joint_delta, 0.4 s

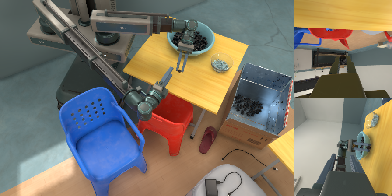R joints -55 215 230 90 -110 0, 310 583 808, -96 26 0, 0 0 -100, 38. L joints 100 21 44 59 -101 84, 173 621 687, 86 -3 -50, 3 100 -1, 17. Torso joints 318. Camera 1040 642 1693, -54 -12 -84, -25 97 2

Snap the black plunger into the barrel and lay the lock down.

R527504504499489496500 L410498497261591458497
